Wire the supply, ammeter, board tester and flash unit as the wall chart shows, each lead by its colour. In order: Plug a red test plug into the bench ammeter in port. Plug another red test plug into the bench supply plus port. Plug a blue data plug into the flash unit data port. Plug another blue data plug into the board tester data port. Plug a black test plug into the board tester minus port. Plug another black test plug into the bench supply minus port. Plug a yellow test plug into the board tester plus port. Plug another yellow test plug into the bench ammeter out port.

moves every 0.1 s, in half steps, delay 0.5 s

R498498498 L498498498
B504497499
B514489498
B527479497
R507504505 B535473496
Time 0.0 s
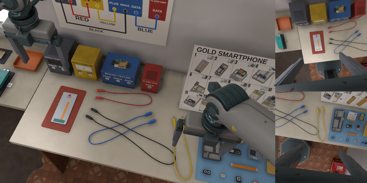C558 R549678314500600500598500479128e580582240 L430659376500600500598500479128e347609367

B536472495
B531476495
B520485497
hold
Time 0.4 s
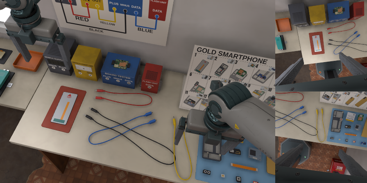C558 R556677319500600500598500479128e586582244 L438658381500600500598500479128e354609372

hold
hold
hold
hold
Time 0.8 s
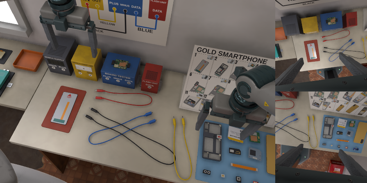C558 R571679328499600499597501477128e599582252 L453659392499600499597501477128e368608384

hold
hold
hold
hold
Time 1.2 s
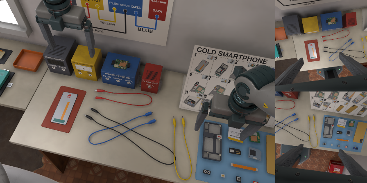C558 R568677326500600500597500478128e598582252 L450658390500600500597500478128e368608384

hold
hold
hold
L500520498500486500460
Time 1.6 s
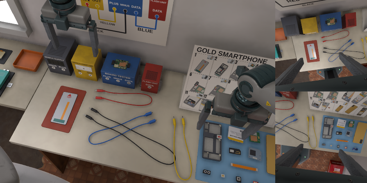C558 R569678327500600500597500478128e599582252 L451659391500600500597500477128e368609384

L500544498500468500460
L500582498500442500460
L504608501500424500460
L506628501500412500460
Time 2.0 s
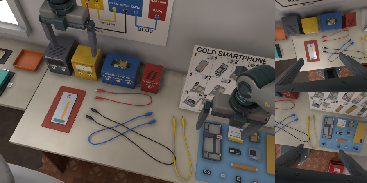C558 R569678327500600500597500478128e598582252 L451659391500600500597500478128e368609384

L508632500502410500477
L508632498502408500500
L506630499502408498500
L506632501502408498500e506576501
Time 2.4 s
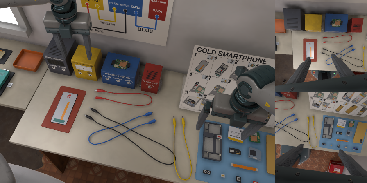C558 R569678327500600500597500478128e598582252 L452672391499600500600501509048e368615385

L506632501502408498500e508576498
L508632500500408500500
L508626498500412500500
L506604499502426500500
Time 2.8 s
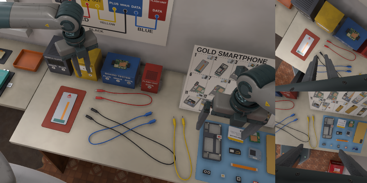C558 R569678327500600500597500478128e598582252 L454696391499600500578501562025e369628386

L502576500502446498500
L500542500502470498500
hold
hold
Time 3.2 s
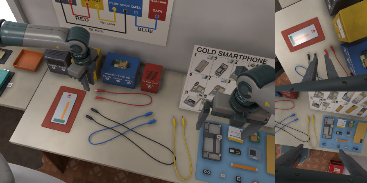C558 R569678327500600500597500478128e599582252 L455721392499600499531501595025e372643386

hold
hold
hold
L498496498
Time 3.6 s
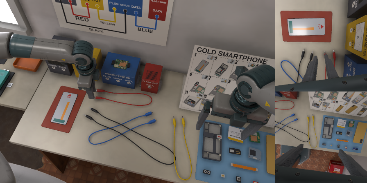C558 R569678327500600500597500478128e599582252 L456731392500600499507501600025e372650385

L495496497
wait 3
L504506509
L509514523
L520528543500498500500
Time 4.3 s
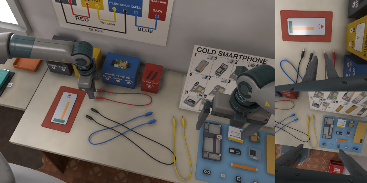C558 R569678327500600500597500478128e599582252 L456731392500600500507500600025e372650385

L526536556
L527544558
L521544551502500500500
L513542534
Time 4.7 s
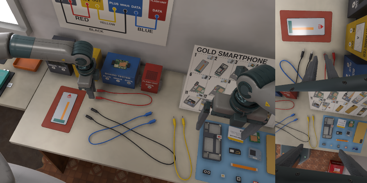C558 R569678327500600500597500478128e599582252 L456732394500600499507501600025e373650385

L508536517
L501530504
L498520500
L498510500
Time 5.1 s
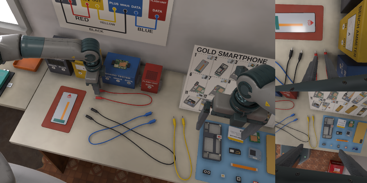C558 R569678327500600500597500478128e599582252 L461740404500600499506501600025e381654384

hold
hold
hold
L500498498500500500475
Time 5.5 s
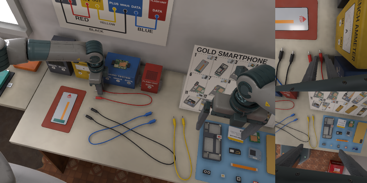C558 R569678327500600500597500478128e599582252 L462746406500600499506501600025e383658384

hold
hold
L498498498
L495494497
L493484497
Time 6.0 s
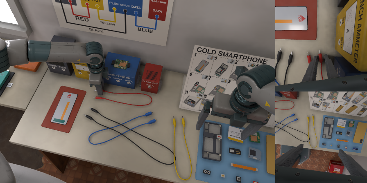C558 R569678327500600500597500478128e599582252 L463747406500600500506500600023e383658383

L484466499500512500500
L471446498500530500500
L459432499500550500500
L450428496500568500500
L446442497500580500500
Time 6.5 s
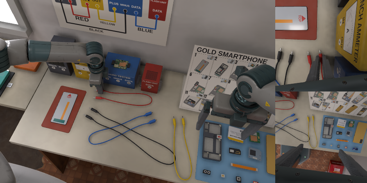C558 R569678327500600500597500478128e599582252 L462746406500600500506500600011e383658384

L446466497498588500500
L448486497498594500500
L450496496498596500500
L451498498500598500500e462482496
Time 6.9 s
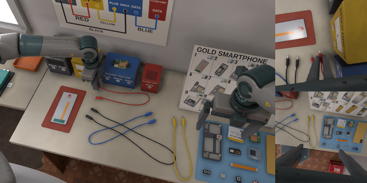C558 R569678327500600500597500478128e599582252 L456735406500600501533499594011e375650385

L451500498500598500500
L451502502500592500500
L457506507500584500500
L465514520500568500500
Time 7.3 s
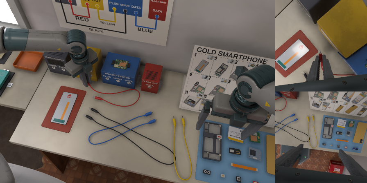C558 R569678327500600500597500478128e599582252 L446731406500600500584500554011e366646384

L479522533500548500500
L488526537500532500500
L493522532500520502500
L493514522502512502500
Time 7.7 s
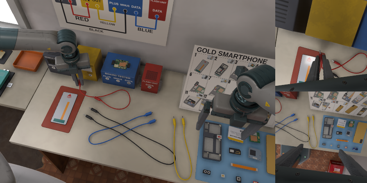C558 R569678327500600500597500478128e599582252 L438732407500600500600500500011e359643383

L496506509502506500500
L497500503
hold
hold
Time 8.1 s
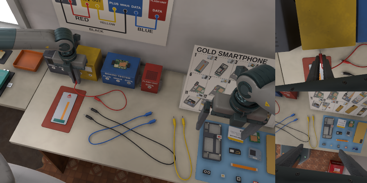C558 R569678327500600500597500478128e599582252 L436736413500600499598500481011e359645383

hold
L500498500
L500498502
L501498506
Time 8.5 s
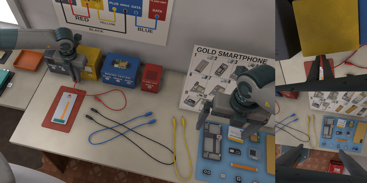C558 R569678327500600500597500478128e599582252 L435737414500600500598500478011e359646383

L502498510
L501498514
L501498516
L501498514
L501496514
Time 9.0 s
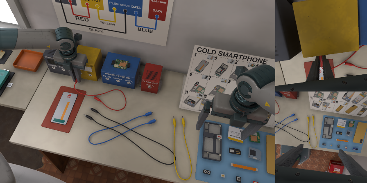C558 R569678327500600500597500478128e599582252 L436737415500600500598500478011e360646383

hold
hold
L499496504
hold
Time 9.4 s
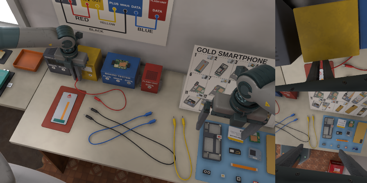C558 R569678327500600500597500478128e599582252 L436737417500600499598500478011e362646383

hold
L500496510
L501498516
L503498522
L504498526
L503498524
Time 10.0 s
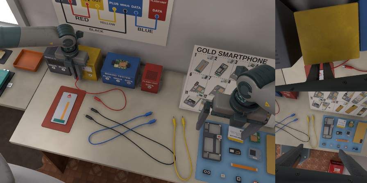C558 R569678327500600500597500478128e598582252 L436737418500600499598500478011e362646384

hold
hold
L500498510
L498498502
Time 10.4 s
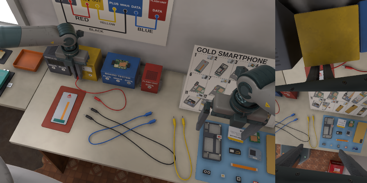C558 R569678327500600500597500478128e598582252 L437737420500600498598500478011e364646384

L497498497
L496496491
hold
hold
hold
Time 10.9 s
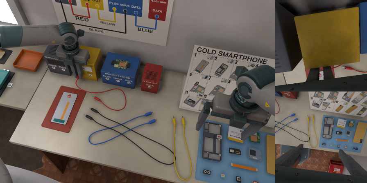C558 R569678327500600500597500478128e598582253 L437737420499600498598500478011e364646384

L498496492500500500512
hold
L497496495
hold
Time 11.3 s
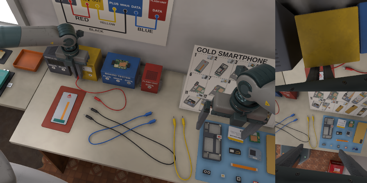C558 R569678327500600500597500478128e599582252 L437737420500600500598500478011e362646384

hold
L498500502
L500492500
L499478494
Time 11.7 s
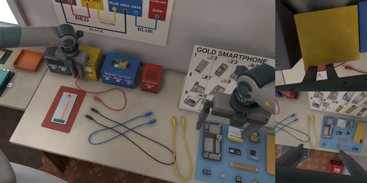C558 R569678327500600500597500478128e599582252 L437737419500600501598500478023e362646384

L497466478500494500500
L497458458500484500500
L503464436500462500500
L516476423500436500500e489490498
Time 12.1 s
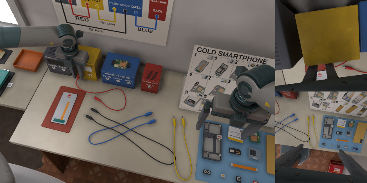C558 R569678327500600500597500478128e599582252 L436737419500600500598500478023e362646384

L525490417498414500500e504500501
L531496416498402500500
L532500413498398498500
L532504413500398498500
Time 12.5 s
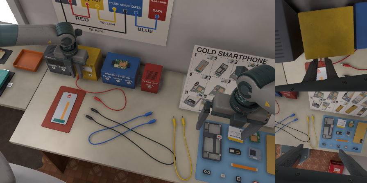C558 R569678327500600500597500478128e599582252 L437731415500600501599500485023e359643383

L526508423500408500500
L521508438500426500500
L514506460500452498500
L506502480500476498500
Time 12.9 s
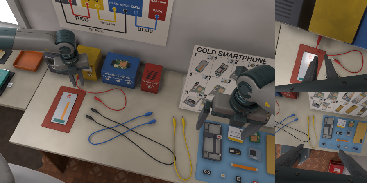C558 R569678327500600500597500478128e599582252 L441729400500600500593500537023e360643384

L500500492
hold
hold
hold
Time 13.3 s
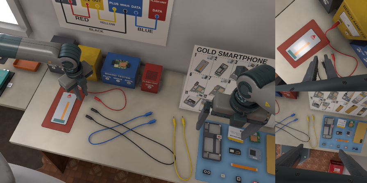C558 R569678327500600500597500478128e599582252 L446731387500600501560500580023e363648384

L508506507
L519516514
L538528526
L550538534
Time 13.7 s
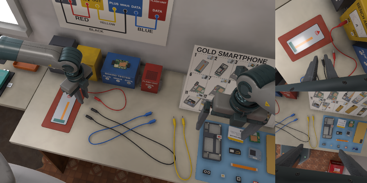C558 R569678327500600500597500478128e598582252 L447731385500600500555500584023e363648383

L553542538500500500500
L546544533
L529542520
L514536509
L504528501
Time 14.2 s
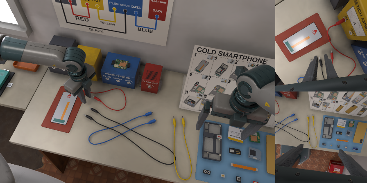C558 R569678327500600500597500478128e598582252 L452734389500600500555500584023e370651384

L500520500
L498512500
hold
hold
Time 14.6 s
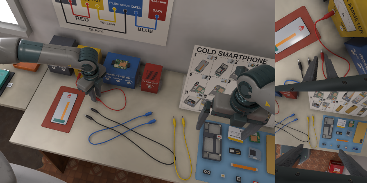C558 R569678327500600500597500478128e598582252 L460744394499600500555501583023e378656384

hold
L498498498500500500477
hold
hold
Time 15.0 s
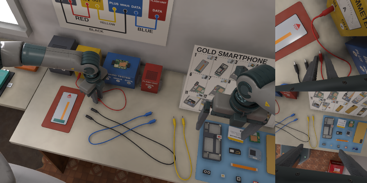C558 R569678327500600500597500478128e598582252 L460747394500600500555500583023e378658383

L498498498
L498496498
L494488499
L488476501500502500500
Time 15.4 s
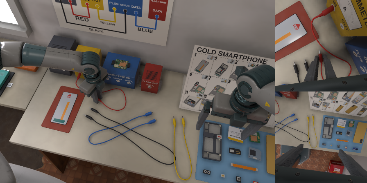C558 R569678327500600500597500478128e598582252 L460747394500600500555500583011e378658383

L475456507500510500500
L460438513500520500500
L441428519500532500500
L425428524500544500500e433444500
L404444531498562500500e419448493
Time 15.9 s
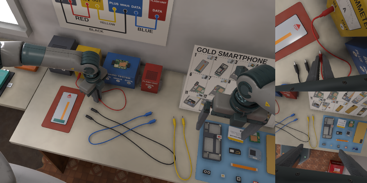C558 R569678327500600500597500478128e598582252 L459744395500600500556500583011e377657384

L389464536498580500500e409458485
L378484541498590500500
L374498544500594500500
L385512545500590500500
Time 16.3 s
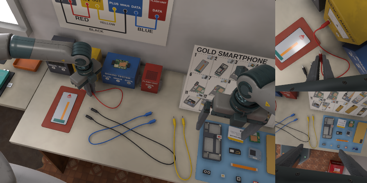C558 R569678327500600500597500478128e598582252 L450733398500600501570499572011e368648384

L401522546500580502500
L432530547500560502500
L461532547502542502500
L482528541502526502500
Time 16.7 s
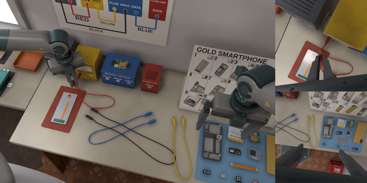C558 R569678327500600500597500478128e599582252 L429729406500600500597500526011e350642381

L492520530502516500500
L496510517
hold
hold
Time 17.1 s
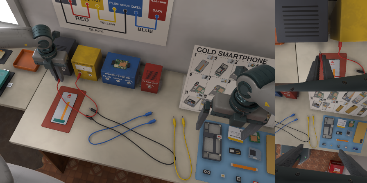C558 R569678327500600500597500478128e599582252 L415734414500600499599500485011e342643378

hold
hold
L500498502
L501498504
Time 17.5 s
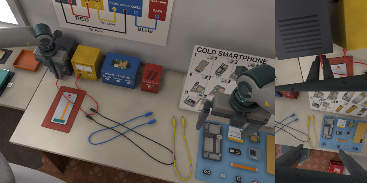C558 R569678327500600500597500478128e599582252 L414737419500600500598500478011e344644378

L502498508
L502498510
L503498514
L503498516
L503498514
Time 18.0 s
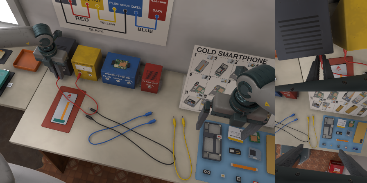C558 R569678327500600500597500478128e599582252 L415737419500600500598500478011e344644378

L501498512
L500498510
hold
hold
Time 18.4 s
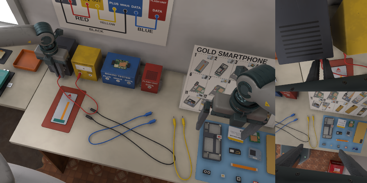C558 R569678327500600500597500478128e599582252 L415737422500600500598500478011e346644379

hold
L500498510
L501498516
L503498522
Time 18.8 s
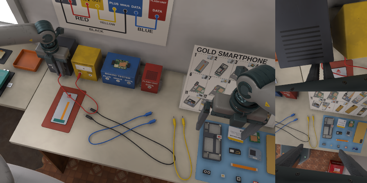C558 R569678327500600500597500478128e599582252 L416737423500600499598500478011e347645379

L504498526
L503498524
L502498518504500499500
hold
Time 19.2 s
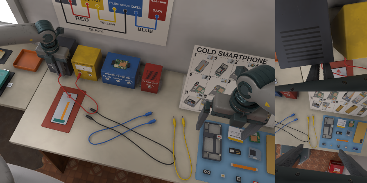C558 R569678327500600500597500478128e599582252 L416737423500600499598500478011e348645379

hold
L500498508
L498498500
L497498497
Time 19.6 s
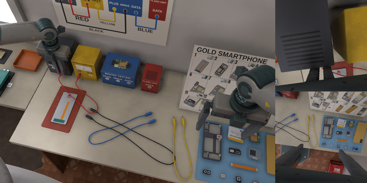C558 R569678327500600500597500478128e598582253 L416737425499600498597500478011e350645380

L496496493
L496496493
L498496492
hold
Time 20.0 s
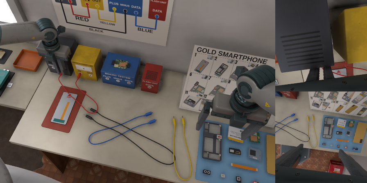C558 R569678327500600500597500478128e598582253 L416737425499600498597500478011e349645380

hold
hold
hold
R499498496
